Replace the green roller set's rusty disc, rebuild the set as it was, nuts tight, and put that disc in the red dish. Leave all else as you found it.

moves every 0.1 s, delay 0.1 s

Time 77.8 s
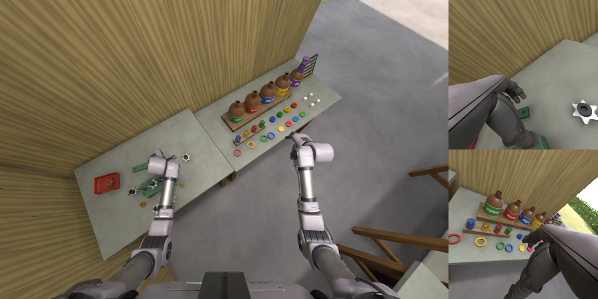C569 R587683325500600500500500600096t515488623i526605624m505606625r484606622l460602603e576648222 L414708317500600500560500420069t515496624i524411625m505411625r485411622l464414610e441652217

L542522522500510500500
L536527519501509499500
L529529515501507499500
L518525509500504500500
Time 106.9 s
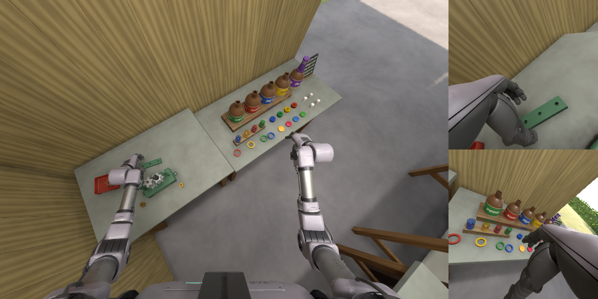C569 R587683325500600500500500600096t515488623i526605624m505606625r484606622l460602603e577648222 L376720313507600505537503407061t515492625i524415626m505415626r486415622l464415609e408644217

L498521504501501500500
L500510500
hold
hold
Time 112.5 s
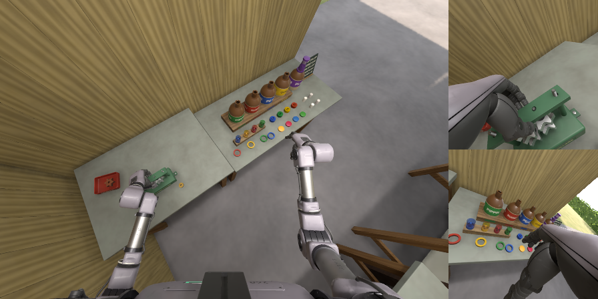C569 R587683325500600500500500600096t515488623i526605624m505606625r484606622l460602603e577648222 L400702287506600508555503416032t515478625i522431626m505431626r487431622l469438609e417645182

Lt500500499i500499500m500499500r500498500
L499499500t500502500i500497500m500497500r500497500l499496500
L500494500t500506500i501494500m500494500r499493500l498492500
L501487500500501500500t500508500i501492500m500491500r499491500l497486500
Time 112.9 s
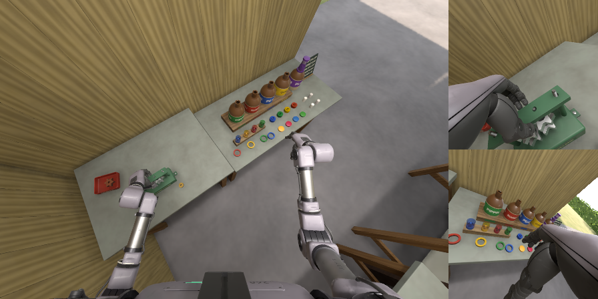C569 R587683325500600500500500600096t515488623i526605624m505606625r484606622l460602603e577648222 L400701287506600508555503416037t514480624i523428626m505429626r487428621l468435610e417644182

L507480499500508501500i501492500m500492500r499491500l497486500
L514476499499516501500r500495500l498490500
L524476498498527501500
L532478497498536501500t501500500
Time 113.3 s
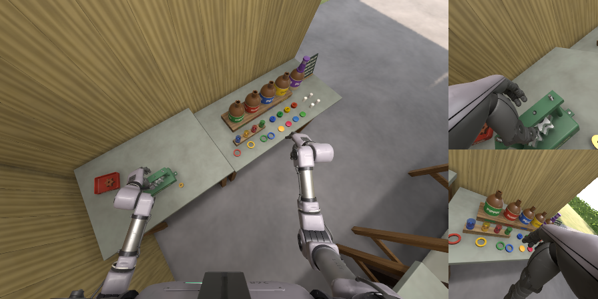C569 R587683325500600500500500600096t515488623i526605624m505606625r484606622l460602603e577648222 L404693287506600506542503409053t514487624i524420626m505420626r486419622l465420610e414643180

L535486495499540502500
L537494496500541502500
L537507496500541501500
L537520496499541501500
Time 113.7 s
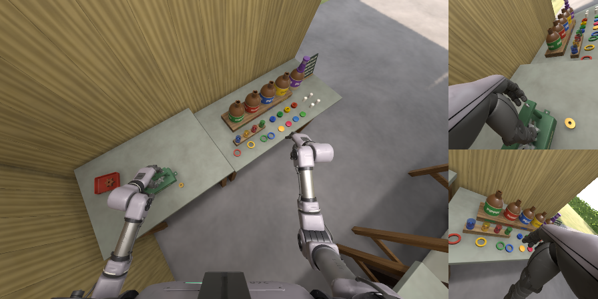C569 R587683325500600500500500600096t515488623i526605624m505606625r484606622l460602603e577648222 L418689285504600502488502401053t515487624i524419626m505419626r486419622l465419610e410641179

L531535497499535501500
L527547498500530501500
L520554498500521501500
L514556498501515501500
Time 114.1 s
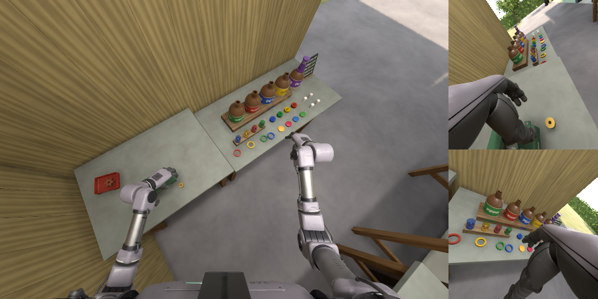C569 R587683325500600500500500600096t515488623i526605624m505606625r484606622l460602603e576648222 L430704284502600499444501417053t515487624i524419626m505419626r486419622l465419610e417645184

L508553499501508501500
L504548499501505502500
L502535499
L501523500
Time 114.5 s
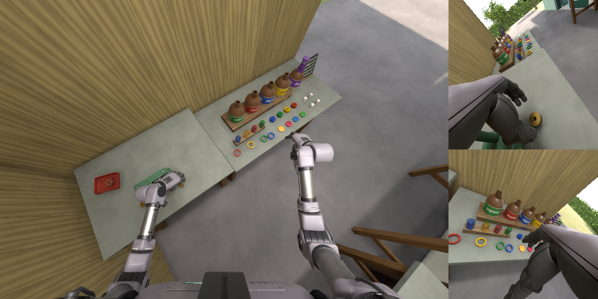C569 R587683325500600500500500600096t515488623i526605624m505606625r484606622l460602603e577648222 L433725283500600500435500424053t515487624i524419626m505419626r486419622l465419610e425649191

L499511500
hold
hold
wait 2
L500506500t500496500i500503499m500504499r500503500l500502500
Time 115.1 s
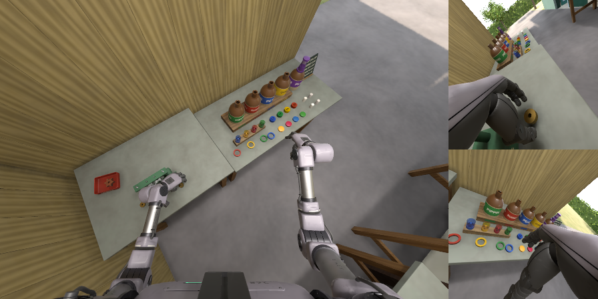C569 R587683325500600500500500600096t515488623i526605624m505606625r484606622l460602603e577648222 L433729283500600500435500424053t515487624i524419626m505419626r486419622l465419610e427650193

L500512500t500492500i499507499m500508499r501507500l501505500
L501514500t500489500i499510500m500511500r501510500l502508500
L500511499t500489500i499511500m500511500r501511500l502510500
L500507499t500490500i499511500m500511500r501511500l502510500
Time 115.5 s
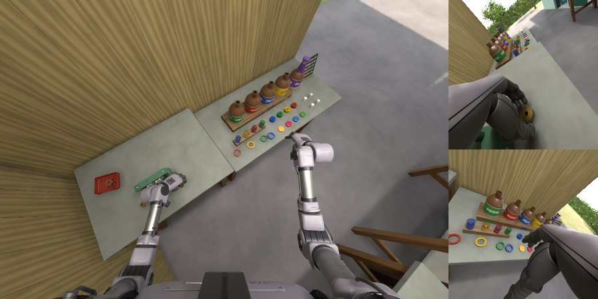C569 R587683325500600500500500600096t515488623i526605624m505606625r484606622l460602603e577648222 L433733283500600500435500424036t515479624i523427625m505428625r487427622l466425610e428650194

Lt500491500i500505500m500505500r500505500l502510500
Lt500497500i500504500m500505500r500505500l501504500
Lt500497499i500501499m500501499r500505500l501505500
Lt501490497i500506498m500504498
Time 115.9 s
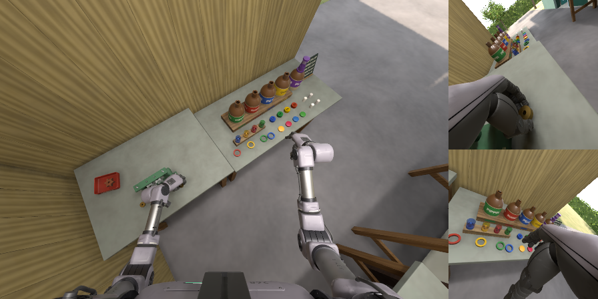C569 R587683325500600500500500600096t515488623i526605624m505606625r484606622l460602603e577648222 L433734283500600500435500424024t515473625i522434626m505435626r488436622l468435610e428650195

L500499500t502481494i499509497m500505498
L500494500t502480494i499510498m500506498
L500486501i499512497m500507498r500501500l500502500
L499472500m500508497
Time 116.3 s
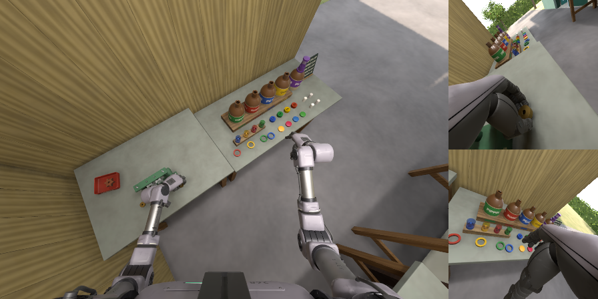C569 R587683325500600500500500600096t515488623i526605624m505606625r484606622l460602603e577648222 L433733283500600500435500424022t515471624i522434625m505434626r488439622l469438610e428650195

L499459501500499500500r500501500
L498451501500495500500
L497446503500489500500
L494447505499479500500
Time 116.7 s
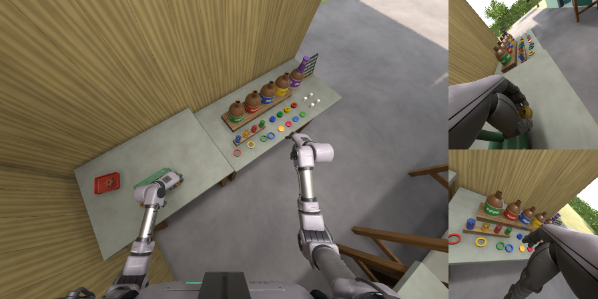C569 R587683325500600500500500600096t515488623i526605624m505606625r484606622l460602603e577648222 L432716283500600501438500421022t515471624i522435625m505435625r488440622l469440610e425649189

L492451507499471500500
L490460509500464499500
L489471510501462500500
L489480510500461500500
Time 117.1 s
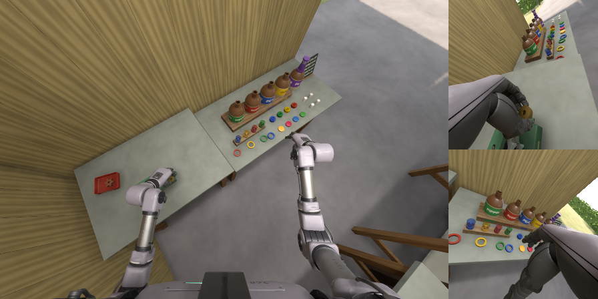C569 R587683325500600500500500600096t515488623i526605624m505606625r484606622l460602603e577648222 L429697286500600500476500403022t515471624i522435625m505435625r488441622l469440610e428648183

L489485510500460500500
L489490510500460501500
L489494510500461501500
L489497510499460501500
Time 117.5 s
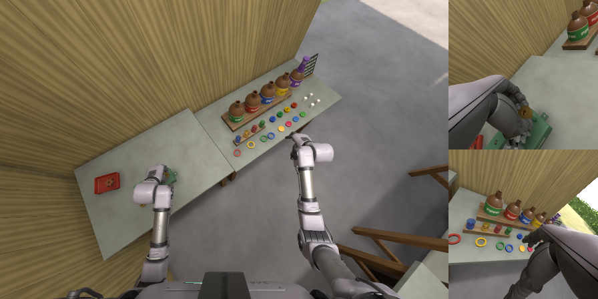C569 R587683325500600500500500600096t515488623i526605624m505606625r484606622l460602603e577648222 L424691290500600500531500405022t515471624i522435625m505435625r488441622l469440610e441650186

L488499511499460500500
L489501511500461501500
L489503510500461501500
L490504510499461501500
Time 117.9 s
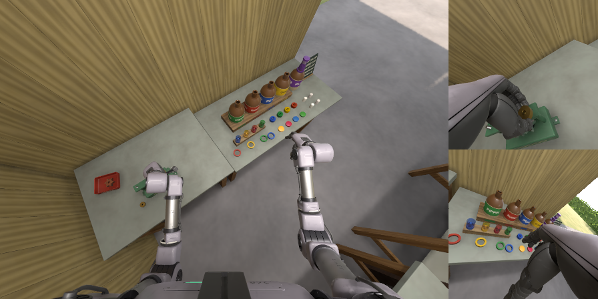C569 R587683325500600500500500600096t515488623i526605624m505606625r484606622l460602603e577648222 L419691294500600501576500435022t515471624i522435625m505435625r488441622l469440610e451651196

L490505510499463500500
L492505508500472500500
L494504505500482500500
L497503502499490500500t504481494m500508497
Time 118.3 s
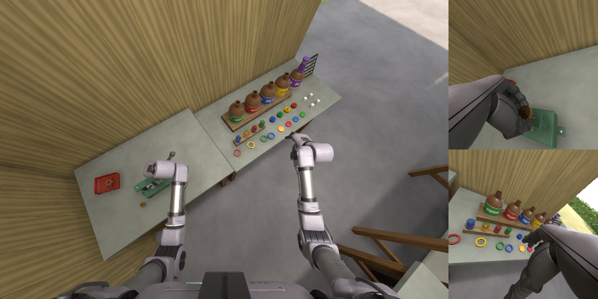C569 R587683325500600500500500600096t515488623i526605624m505606625r484606622l460602603e577648221 L415692297500600501597500476022t515471624i522435625m505435625r488441622l469440610e453652209

hold
hold
hold
L501502500
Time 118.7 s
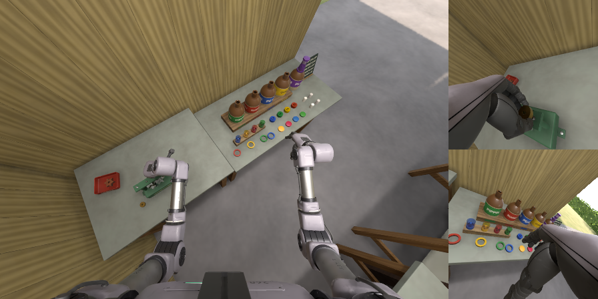C569 R587683325500600500500500600096t515488623i526605624m505606625r484606622l460602603e577648222 L415693297500600500598500482022t516471624i522435625m505435625r488441622l469440610e452652212

L501505501
L501508500
L500509500
L500509500
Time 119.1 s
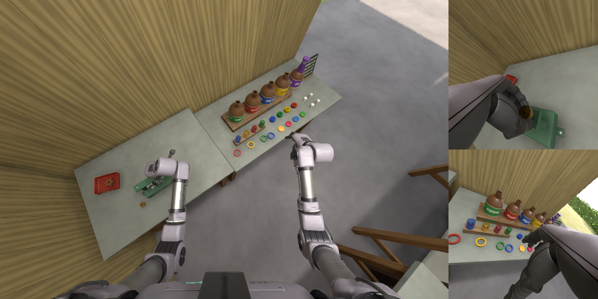C569 R587683325500600500500500600096t515488623i526605624m505606625r484606622l460602603e577648222 L415695298500600500598500482021t516471624i522434625m505435625r488441622l469440610e452652212

L500508500500504500500
L500504500500522500500t501481494
L500502499500542500500
L500500499501554500500
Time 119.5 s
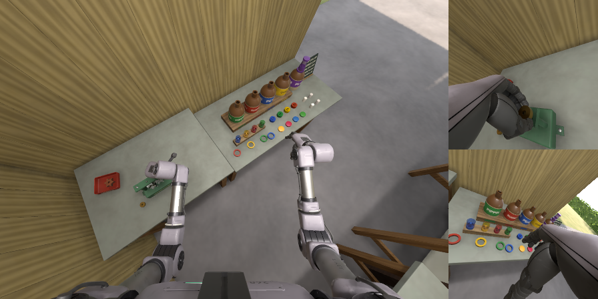C569 R587683325500600500500500600096t515488623i526605624m505606625r484606622l460602603e577648222 L415698297500600499593500462021t515471624i522435625m505435625r488441622l469440610e451652209

L500500499501552500500
L501499499501535500500
hold
hold
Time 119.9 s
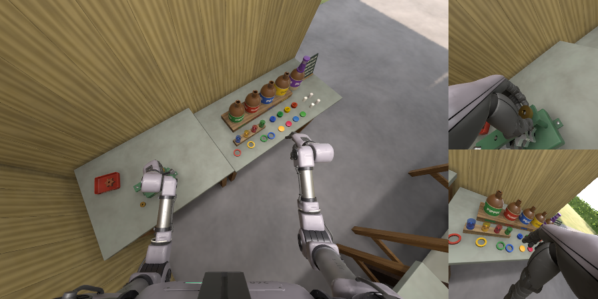C569 R587683325500600500500500600096t515488623i526605624m505606625r484606622l460602603e577648222 L415698297499600500556501417021t515471624i522435625m505435625r488441622l469440610e441652196

L500500500
Lt502486496i499509497m500506498
Lt501495499i500503499m500502499
L499499501t500501500i500499500m500499500
L498500502r500499500l500499500
L498500503i500499500m500499500r500498500l500498500
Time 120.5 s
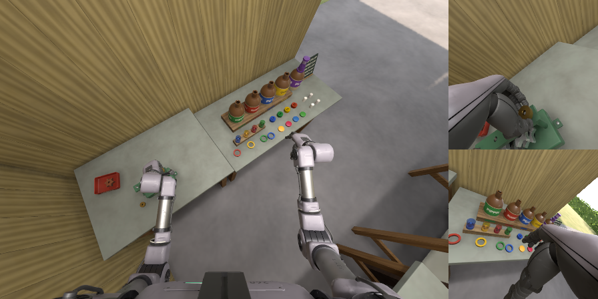C569 R587683325500600500500500600096t515488623i526605624m505606625r484606622l460602603e577648222 L415698297500600500556500417024t515473624i522434625m505434625r488441622l469440610e440652196

L497500504t500500499i500499500m500499500
L495500505t500501499i500497500m500497500r500496500l499496500
L486500505t500504500i501494500m500493500r499491500l498492500
L477500507t500504500i501493500m500492500r499487500l498488500
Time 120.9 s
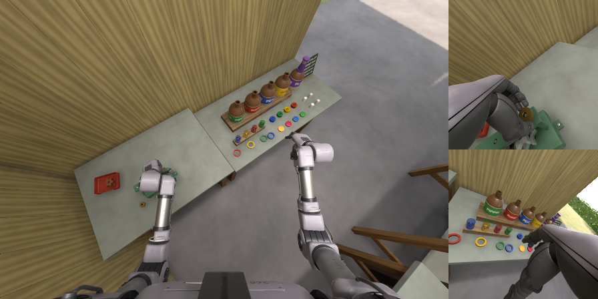C569 R587683325500600500500500600096t515488623i526605624m505606625r484606622l460602603e577648222 L414698298500600500556500417031t515478624i522432625m505433625r488438622l469438610e439652197

L477500515r499489500l498490500
L486499524l499493500
L502499525t502494500
L516499519500500500500t504494500
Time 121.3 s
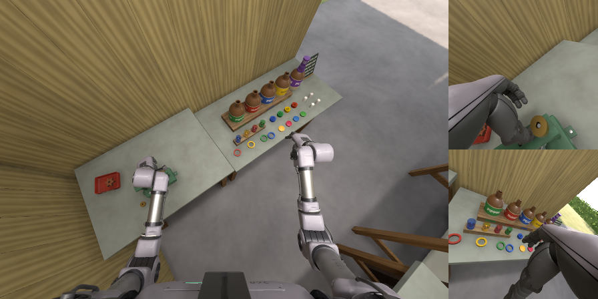C569 R587684325500600500500500600096t515488623i526605624m505606625r484606622l460602603e577648222 L406698303500600500556500417045t512486624i523426625m505425626r487425622l466426610e432651202

L524500504t508496500
L524501489
L512503476t504504501
L500503473t500508501
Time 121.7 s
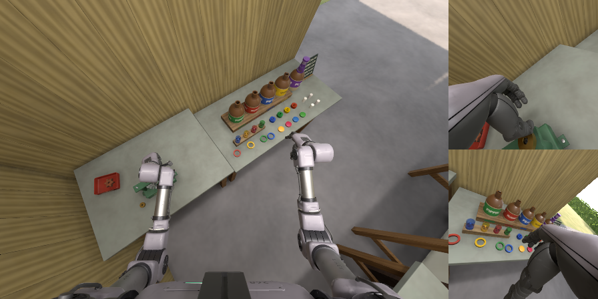C569 R587683325500600500500500600096t515488623i526605624m505606625r484606622l460602603e577648221 L413697307500600500556500417034t518474623i523425625m505425626r487425622l466424610e439652205

L485503482t497509501
L475502494t493506501
L476499511t493500500
L486499523t495494500
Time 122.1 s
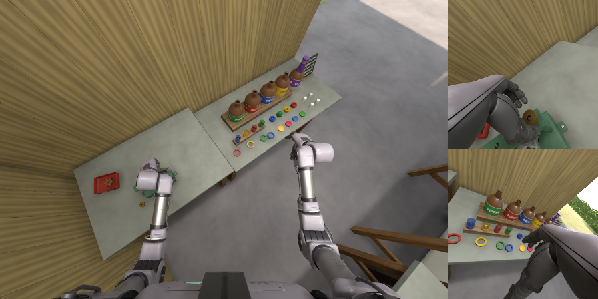C569 R587683325500600500500500600096t515488623i526605624m505606625r484606622l460602603e576648222 L410699300500600500556500417049t519489625i523425625m505425626r487425622l466424610e435652199

L503499525t498491500
L516499519t503490500
L524500504t507493500
L525500490t509500500
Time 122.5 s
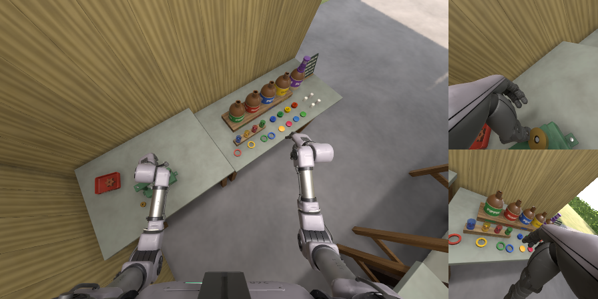C569 R587684325500600500500500600096t515488623i526605624m505606625r484606622l460602603e577648222 L408698307499600500555500417039t507479624i523425625m505425626r487425622l466424610e434652206

L513503477t506504501
L499503473t502509501
L484503481t498511501
L476502491t493510501
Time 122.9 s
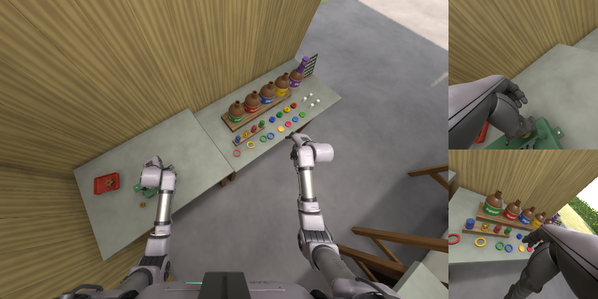C569 R587683325500600500500500600096t515488623i526605624m505606625r484606622l460602603e576648221 L414698302500600501556500417035t523475624i523425625m505425626r487425622l466424610e439652200

L480500499t492502500
L490499502t493495500
Lt496493500
Lt498494500
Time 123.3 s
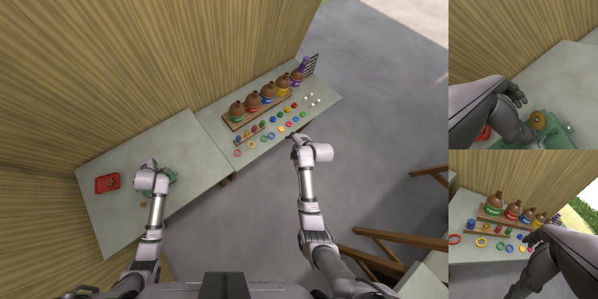C569 R587683325500600500500500600096t515488623i526605624m505606625r484606622l460602603e577648222 L408698300500600500556500417047t514487625i523425625m505425626r487425622l466424610e432651198

L500500502t500495500
L497500511
L495500521t502497499
L503500524t503496499
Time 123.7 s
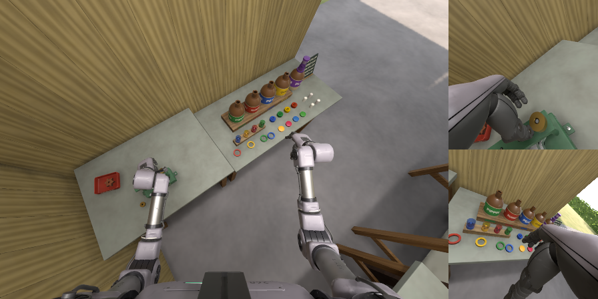C569 R587683325500600500500500600096t515488623i526605624m505606625r484606622l460602603e577648222 L407699301500600500556500417042t511483625i523425625m505425626r487425622l466424610e432651200

L516500518t505496500
L524501502t506499500
L523501488t505503501
L512502477t503506501
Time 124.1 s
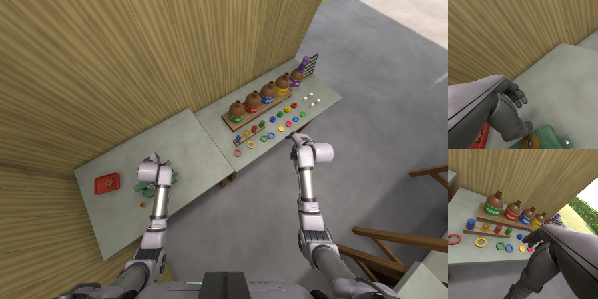C569 R587683325500600500500500600096t515488623i526605624m505606625r484606622l460602603e577648221 L411698308500600500556500417034t514474623i523425625m505425626r487425622l466424610e437652206

L499502474t500509501
L484502481t497510501
L475501494t493507501
L477499511t493501500
